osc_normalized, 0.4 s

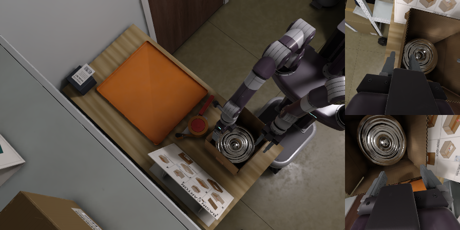R 490 -181 1068, 20 3 -98, 98 0 20, 94. L 415 -3 1054, 61 1 -79, 1 -100 -1, 40. Base. Camera 875 24 2649, -17 -26 -95, -71 70 -7

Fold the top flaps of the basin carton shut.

[-0.003, -0.038, -0.149, 0.000, 0.000, 0.000, -0.99, 0.152, -0.002, -0.200, 0.000, 0.000, 0.000, 0.16, 0.001, -0.002, 0.000]
